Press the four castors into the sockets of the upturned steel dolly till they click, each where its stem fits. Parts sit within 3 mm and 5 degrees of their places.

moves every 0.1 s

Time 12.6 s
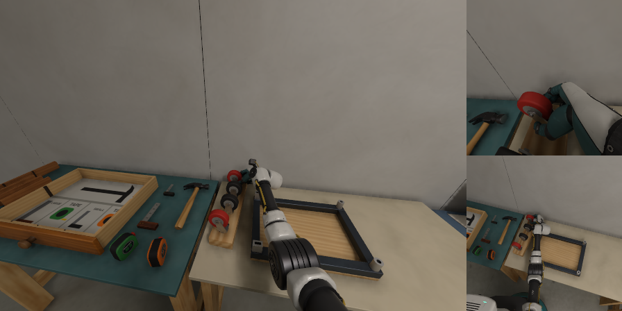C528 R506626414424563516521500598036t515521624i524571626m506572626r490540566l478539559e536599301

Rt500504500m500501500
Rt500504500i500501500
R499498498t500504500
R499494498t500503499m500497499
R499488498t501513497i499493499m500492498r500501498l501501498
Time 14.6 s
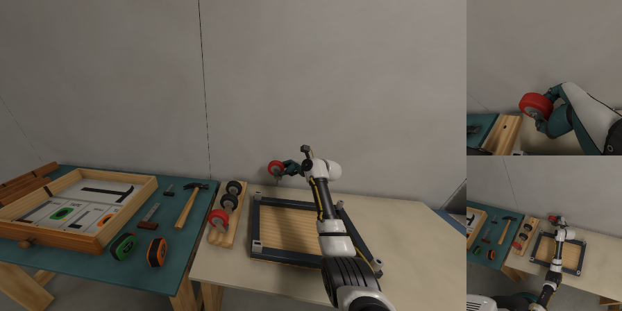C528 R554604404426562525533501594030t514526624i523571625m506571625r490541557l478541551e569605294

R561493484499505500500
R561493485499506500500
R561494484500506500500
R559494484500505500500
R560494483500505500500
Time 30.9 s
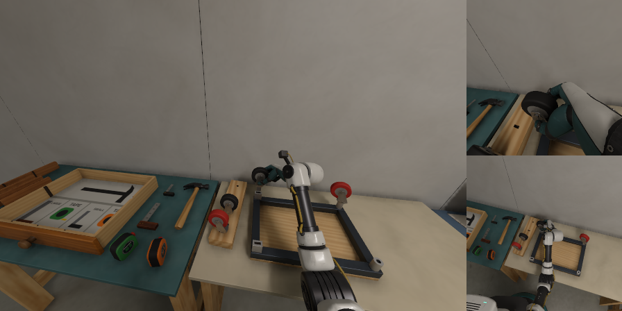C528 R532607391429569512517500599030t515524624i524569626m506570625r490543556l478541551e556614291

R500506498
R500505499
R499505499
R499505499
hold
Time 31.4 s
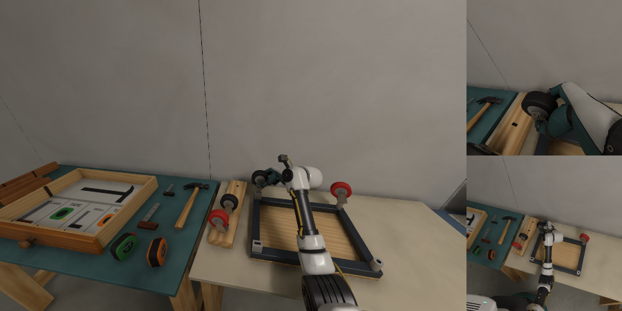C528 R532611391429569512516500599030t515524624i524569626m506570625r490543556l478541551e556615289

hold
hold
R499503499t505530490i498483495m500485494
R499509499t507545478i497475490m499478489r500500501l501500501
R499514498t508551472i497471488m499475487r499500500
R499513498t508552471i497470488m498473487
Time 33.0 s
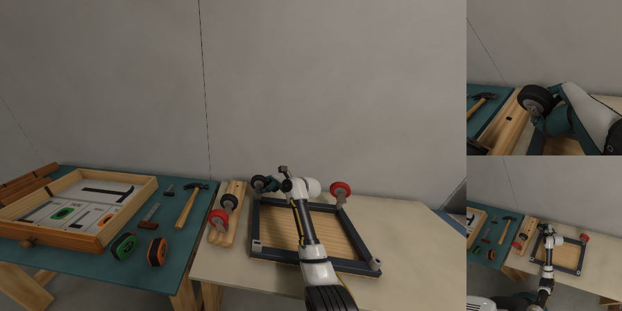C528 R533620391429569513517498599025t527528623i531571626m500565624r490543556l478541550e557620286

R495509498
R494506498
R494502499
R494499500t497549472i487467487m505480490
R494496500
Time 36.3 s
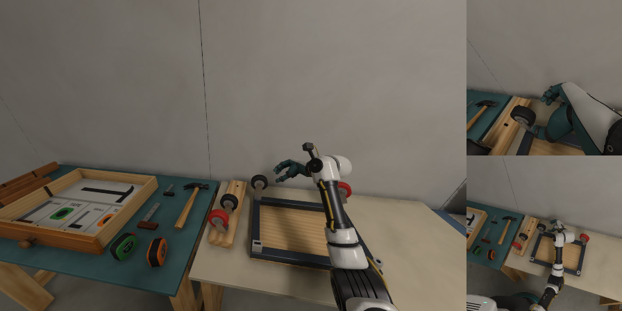C528 R548598388429569512516500599052t515513624i524580625m506581625r490540566l479539560e571609290

R473491501500500501500
R465487502500499502500
R456484502501499503500
R452483503501499504500
R453488503501499504500
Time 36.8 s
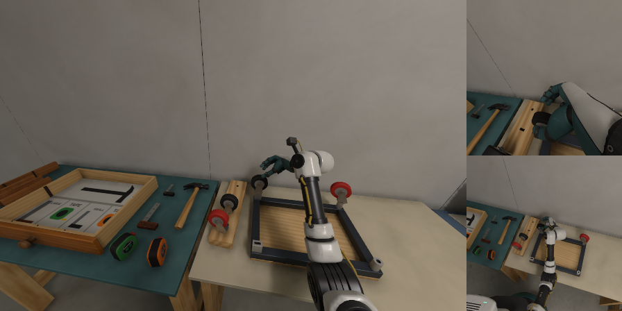C528 R532592389426567512515500599052t515513624i524580625m506581625r490540566l479539560e557609294

R457496503500499503500
R466505501500499502500
R474508501
R485510500501500501500
R491508500
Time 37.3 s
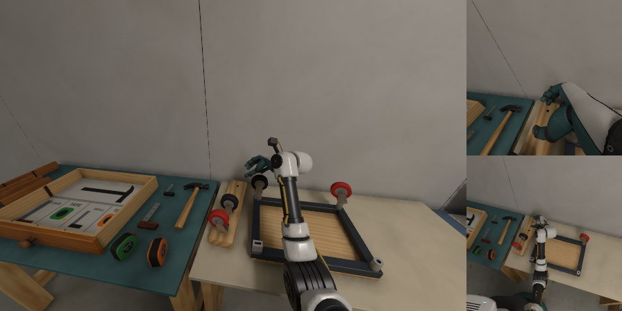C528 R517594390424564511514500599052t515513624i524580625m506581625r490540566l479539560e545610294

R496505499
hold
hold
hold
R499504498
R500510498
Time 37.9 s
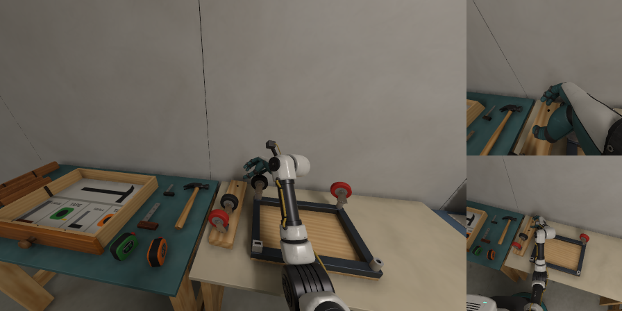C528 R516596391424564511514500599052t515513624i524580625m506581625r490540566l479539560e544612294

R500513498
R500513497
R500517497
R499520497
R499520498497500502500
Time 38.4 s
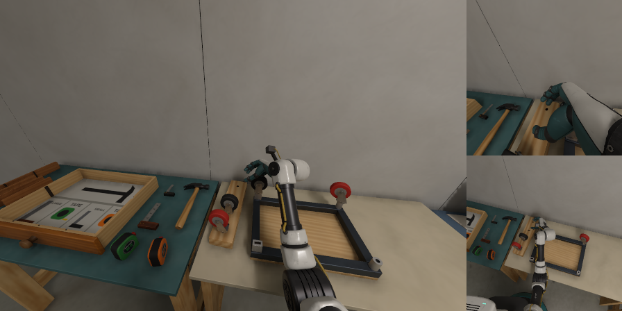C528 R517599391425565513514496599052t515513624i524580625m506581625r491540566l481539559e545614293

hold
Rl498500501
hold
Rl498500502
R493516499l497500502
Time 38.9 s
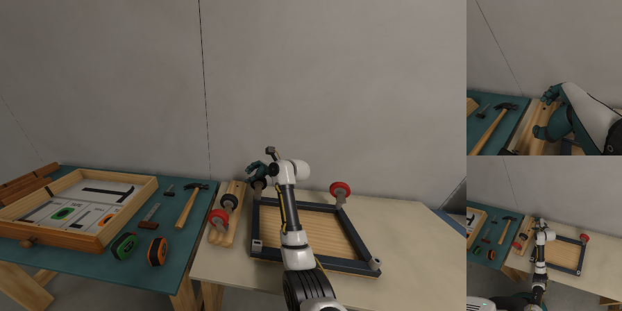C528 R518600391427566514515496599052t515513624i524580625m506581625r491540566l480539559e545614293

Rr500501501
hold
R494518500
R495520499l498501501
R495522499
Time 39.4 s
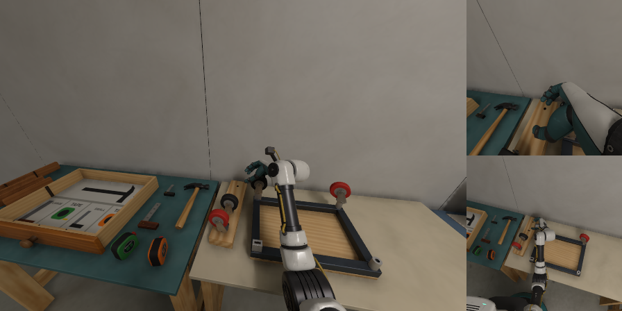C528 R517600391427566514515495599052t515513624i524580625m506581625r490540567l479539560e545614293

R496523498
R495523499r500500499l497500500
hold
hold
hold
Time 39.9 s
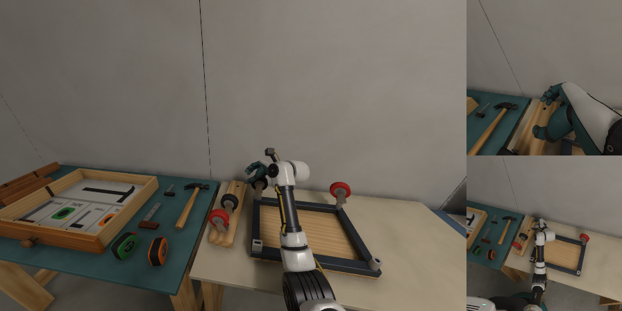C528 R518601391427567515515494599052t515513624i524580625m506581625r490541566l478539560e545615293

R495514500r501499499
R495506501
R494498502
R495491502l498500501
R496484501r501500500
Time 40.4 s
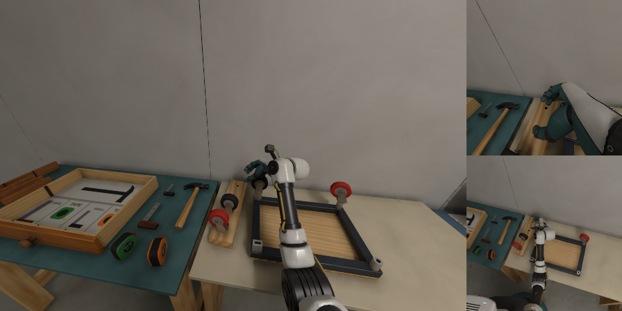C528 R516599390425566512515499599052t515513624i524580625m506581625r491540566l476539560e544613293

R498479501l499499501
R498483499l501500499
hold
R499498498r499500500
Rl501500500
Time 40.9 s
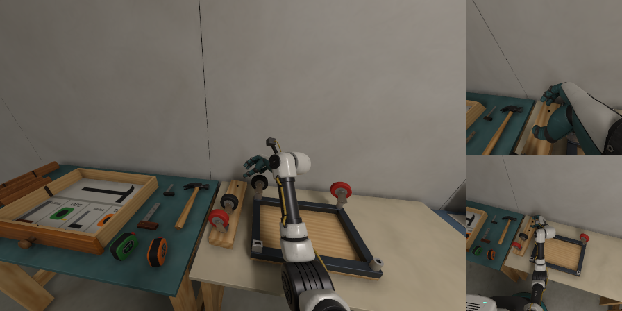C528 R516594390424564511514500599052t515513624i524580625m506581625r491540566l477539559e544610295

Rl501500500
Rr499500500l502500500
hold
hold
R498500499
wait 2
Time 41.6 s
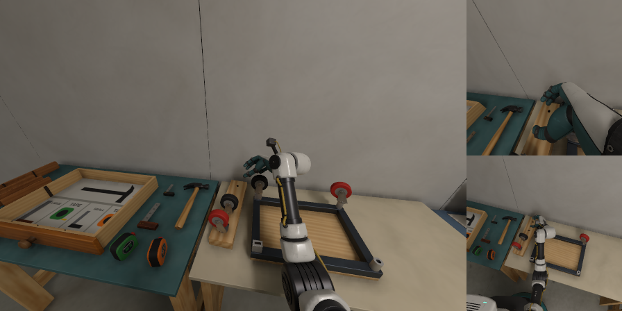C528 R516594390424563511514500599052t515513624i524580625m506581625r490540566l479539560e544611294

hold
R499495495
R499492491
R498491488
R497491488
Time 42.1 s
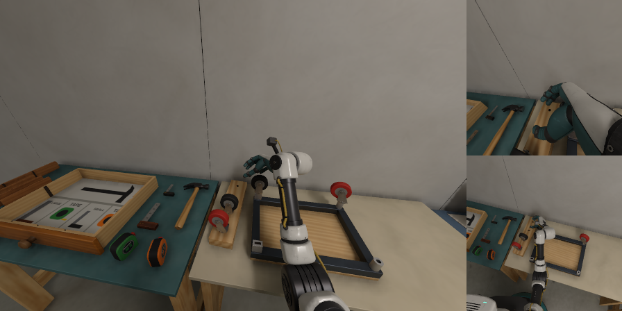C528 R515592388424563511514500599052t515513624i524580625m506581625r490540566l479539560e544611294

R497492490
R498493493
R499496496
hold
hold
hold
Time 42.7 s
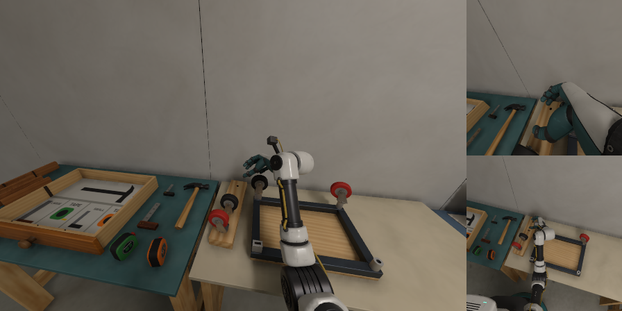C528 R515590385423563511514500599052t515513624i524580625m506581625r490540566l479539560e544612293

B499502498
B496510493
B492521486
B488532479
B485541472
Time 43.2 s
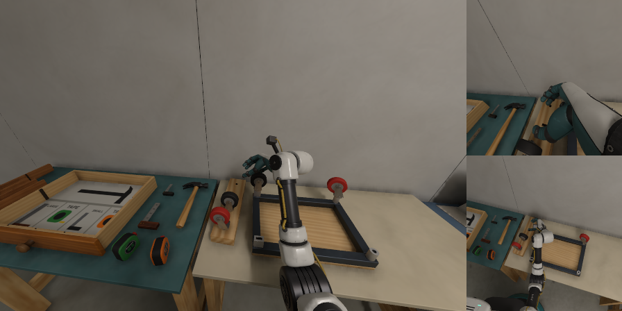C528 R514590385423563511514500599052t515513624i524580625m506581625r490540566l479539560e543612294

B482549467
B481554463
B480557461
B480558460
B481555463
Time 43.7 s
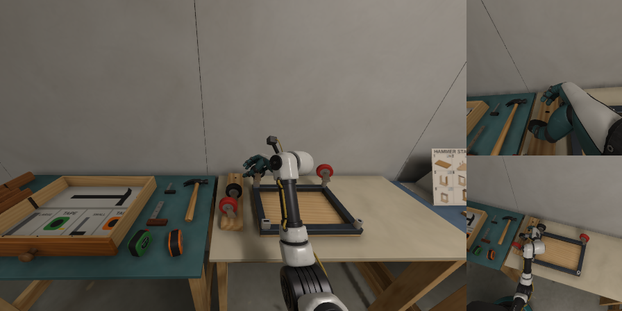C528 R515590386424563511514500599052t515513624i524580625m506581625r490540566l479539560e545612296

B482551466
B484544470
B487535475
B491525482
B495514490
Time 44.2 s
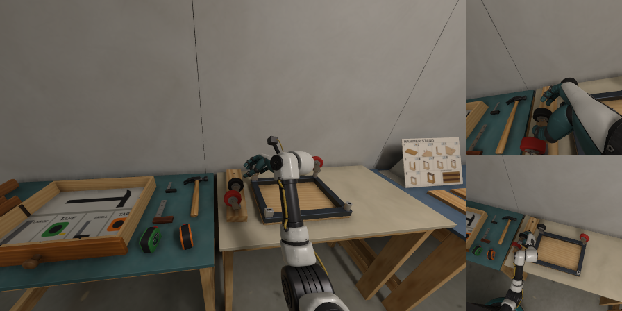C528 R516590386424564511514500599052t515513624i524580625m506581625r490540566l479539560e546612295

hold
hold
hold
hold
hold
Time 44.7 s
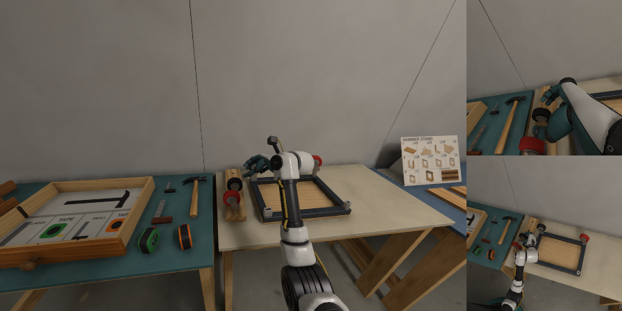C528 R515590385423563511514500599052t515513624i524580625m506581625r490540566l479539560e544612293

hold
hold
hold
hold
hold
hold
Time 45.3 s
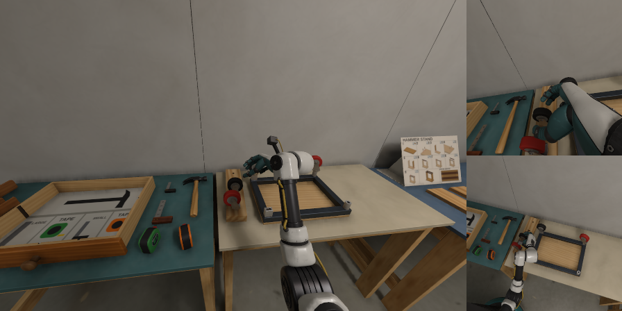C528 R515590385423563511514500599052t515513624i524580625m506581625r490540566l479539560e544612293

R501503496500499500500
R503509493500498499500
R507516490500495498500
R509520488500492497500
R510523487500489497500
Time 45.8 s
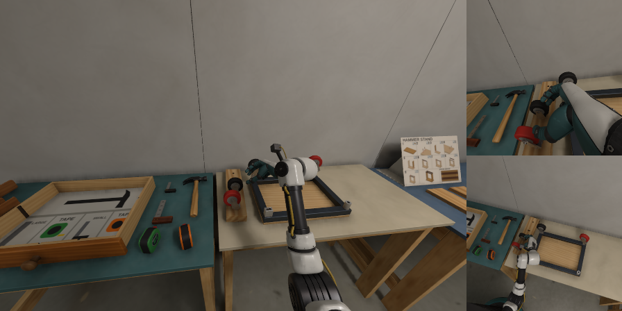C528 R518597382425566505507500600052t515513624i524580625m506581625r490540566l479539560e548615291

R510524487500489497500
R508521489500491497500
R506517491499493498500
R502511493
R500507495500498499500
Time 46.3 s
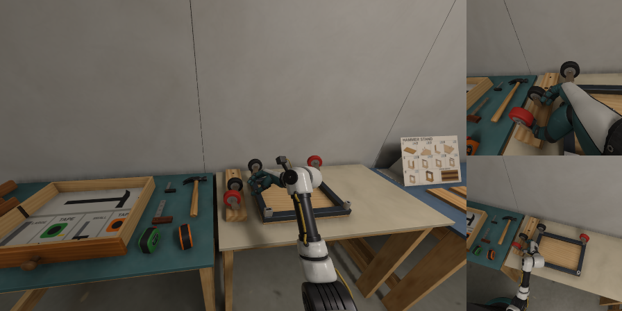C528 R521607377427568496495501600052t515513624i524580625m506581625r490540566l479539560e556618287

R498503497
hold
hold
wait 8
R493505499
R486513499
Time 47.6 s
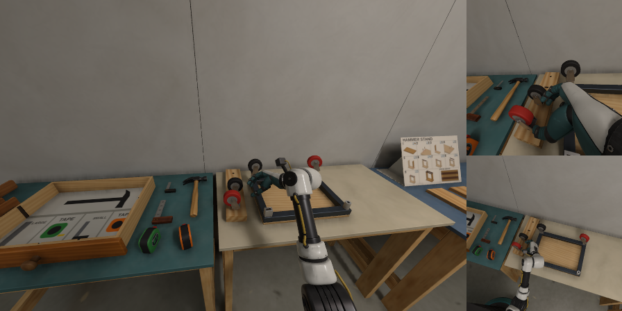C528 R521608377427568496494500600052t515513624i524580625m506581625r490540566l479539560e555619286

R477522499
R474526498
R473527498
R475525498
R479520498
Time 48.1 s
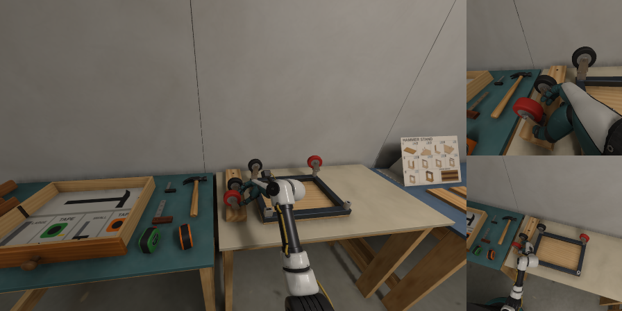C528 R510620377427568496494500600052t515513624i524580625m506581625r490540566l479539560e545624282

R483515498t500505500i500495500m500495500
R489510498
R492506498i500495500m500495500
R495503499t500504500i500495500m500495500
R497500499t500504500i500495500m500495500
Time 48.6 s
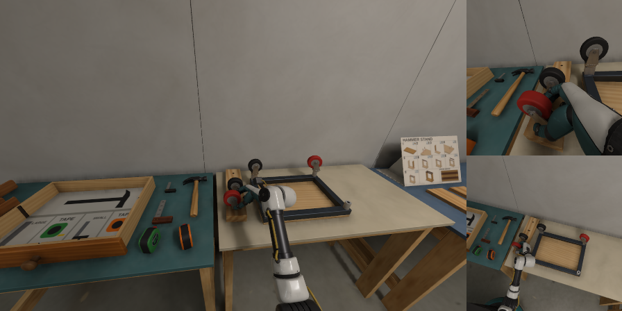C528 R504626376427568496494500600041t515518624i524574625m506575625r490540566l479539560e540625280

Ri500495500m500495500
Rt500504500i500499500m500495500
Rt500504500m500501500
Rt500504500
Rt500504499i499496499m500496499
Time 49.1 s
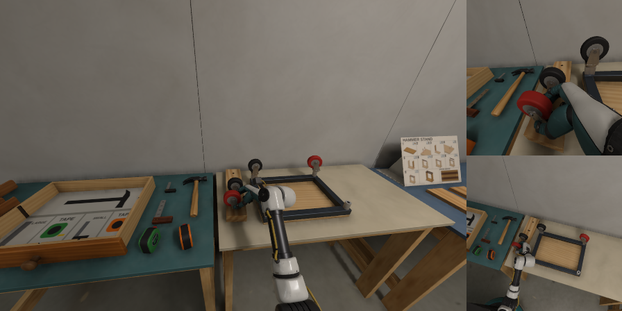C528 R504626376427568496494500600034t515523624i524572626m506572625r490540566l479539560e540625280

R499495499t501513497i499490498m500490498r500501498l500500498
R499488499t502522494i499485497m500486496r500500497l501500497
R500479499t502524493i499486497r500500497
R500470499t503526492i498486496m500487495r500500497l501501497
R502469499r500500497
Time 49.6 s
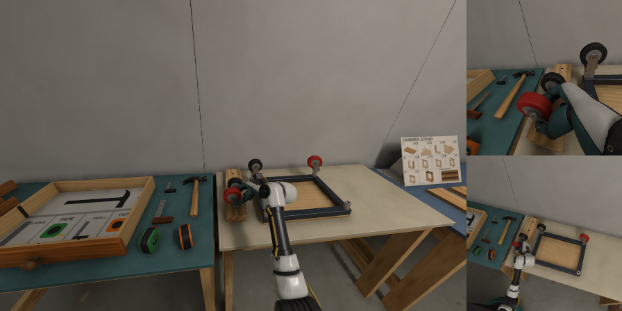C528 R504620376427568496494500600030t514524624i524569625m506569625r490540562l479539556e539624281

R506472500r500500497l500500498
R515477501t504526492r500500497l500500498
R527482502500501500500
R539484503500503501500i499487497r500501497l500501498
R549486504500505500500
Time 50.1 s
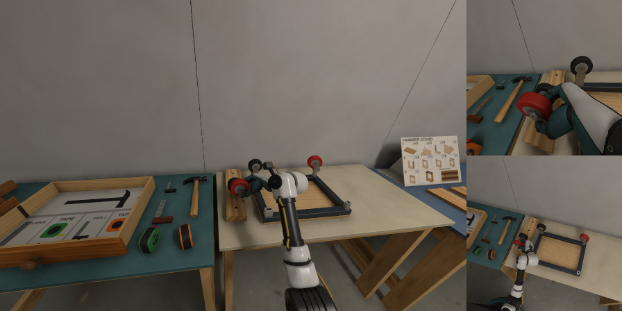C528 R514611378427568497496500600030t514524624i523569625m507569625r490540558l479540553e548620285

R556487505500507500500
R559489505500508500500r500501499l500501499
R560490505500509501500
R560491505500509500500
R560491505500510500500t504526492r499501499
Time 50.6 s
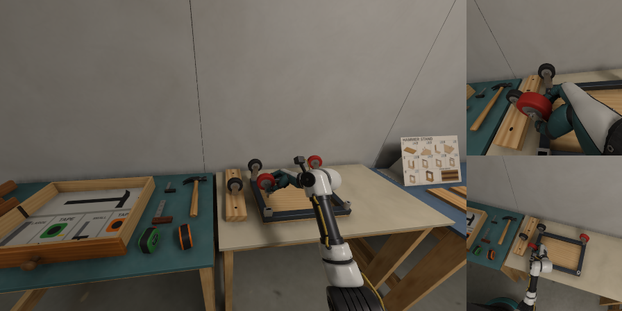C528 R542606381427568506509500600030t515524624i524569626m507569625r490541557l478542551e571616284

R560492505500510500500
R560493504500510500500
R560493504500509500500
R560493504500510500500
R560493505500510500500
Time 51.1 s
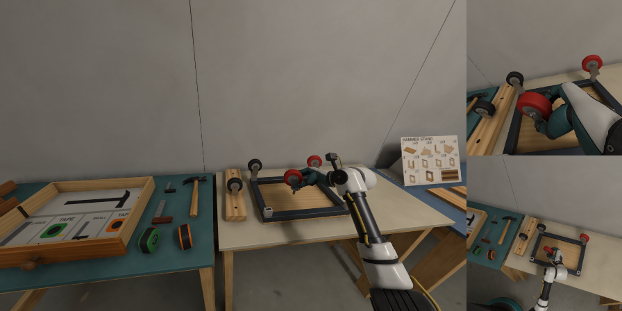C528 R571604385429568518525501597030t515524624i524569626m507569625r490542556l478542551e590608280

R560494504500510500500
R560494504500509500500
R559495504501509500500
R559495503501509500500
R556496502500508499500t505526492r500501500
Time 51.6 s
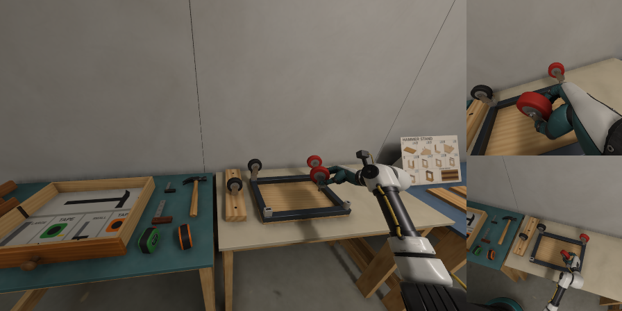C528 R600603388432567529539501592030t515524624i524569626m507569625r490542556l478542551e599599278

R553496501500506499500
R543498500500504499500
R533499499
R522500497500501500500
R514500495
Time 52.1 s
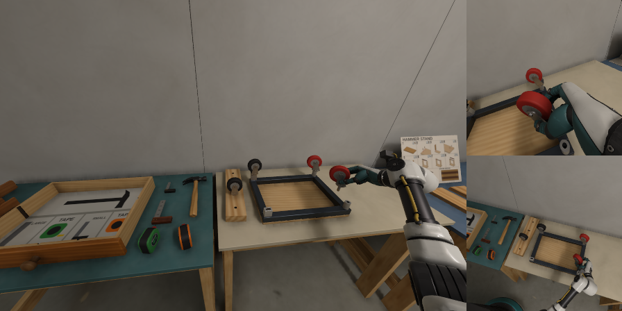C528 R620603389434567533545501589030t516524624i524569626m507569625r490543556l478542551e600589283

R508501495
R503499496
hold
hold
hold
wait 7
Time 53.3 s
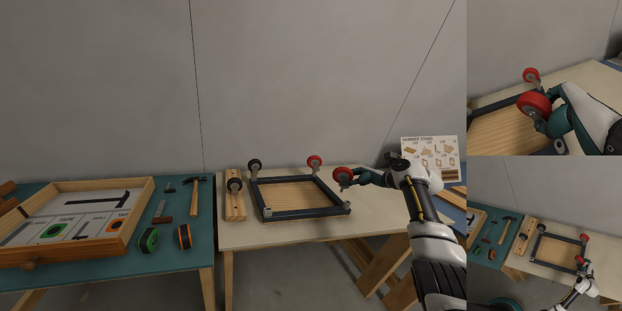C528 R623604388434568533545501589030t516524624i524569626m507569625r490543556l478542551e601588283

R498497497
hold
hold
hold
R501497491
R504497483
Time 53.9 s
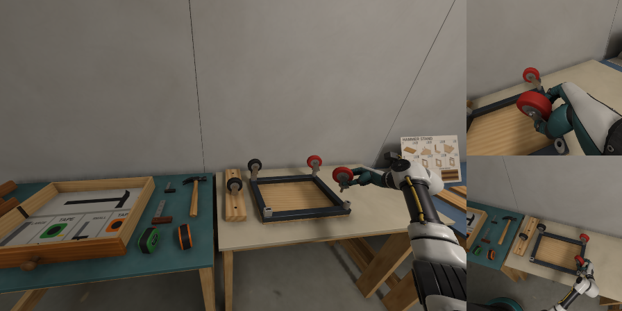C528 R623604387434568533545501589030t516524624i524569626m507569625r490543556l478542551e602589281

R507498476
R507500476
R505503480
R503505485
R500506491
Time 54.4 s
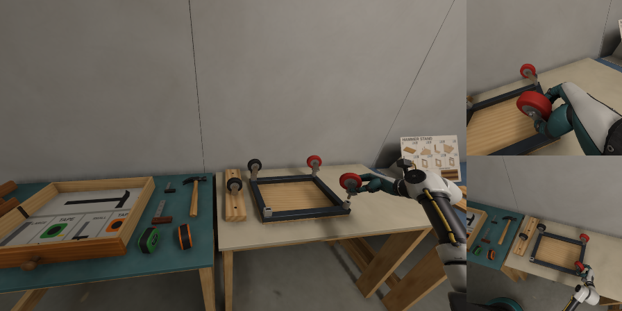C528 R626606379434568533545501589030t516524624i524569626m507569625r490543556l478542551e610591270

R499505495
R499504498
R499504498
R499504498
R499504498
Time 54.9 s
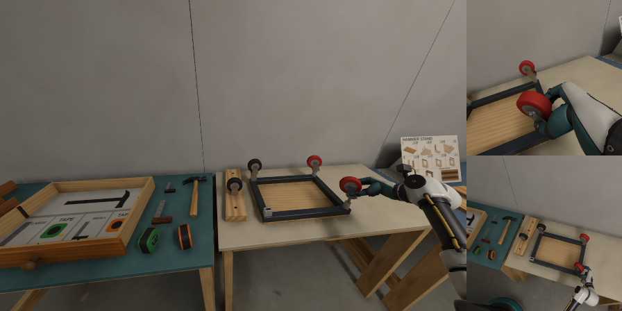C528 R626609378434567533545501589030t516524624i524569626m507569625r490543556l478542551e611592268

R499502498t502526492m499488496
R499502498500500500500
hold
hold
hold
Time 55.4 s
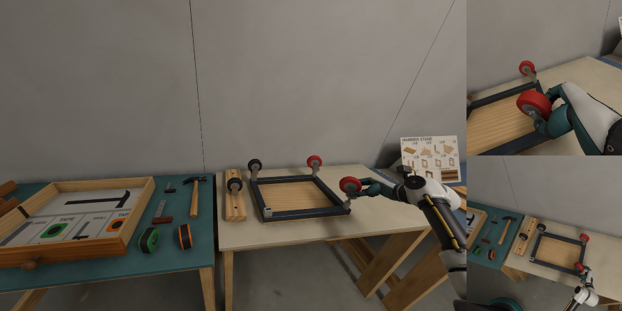C528 R626609378434567533545500589030t517524624i524569626m506569625r490543556l478542551e611592269

R498496498
R498491498
R499490498
hold
hold
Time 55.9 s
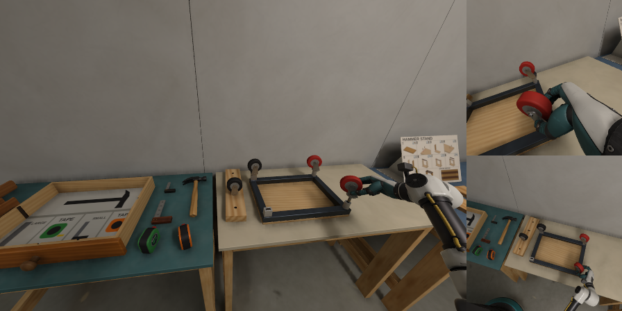C528 R626608378434567533545501589030t516524624i524569626m506569625r490543556l478542551e611591268

R498496498
hold
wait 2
R498498499
R496498500
R496499500
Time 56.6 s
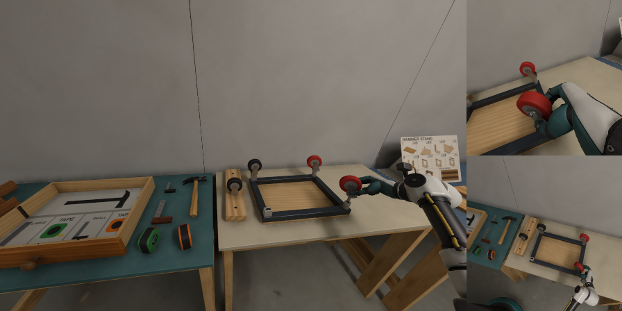C528 R625608378434567533545501589030t516524624i524569626m506569625r490543556l478542551e610592269

R497499500501500500500
R499501499
R499502498
R499503498
R499503498
